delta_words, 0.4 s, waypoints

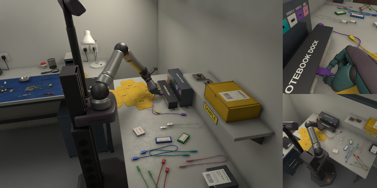R 118 930 1494, 53 85 4, 10 -2 -99, 5, tips 15 33 124, 15 61 125, 6 45 63, -10 43 56, -22 42 51. Base. Camera 1819, -2 53 85, 100 4 0

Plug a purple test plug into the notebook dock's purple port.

R right 6 up 2 tipnear 1 tipleft 5 close 5t507531486i507468484m500500500r500500500l500500500
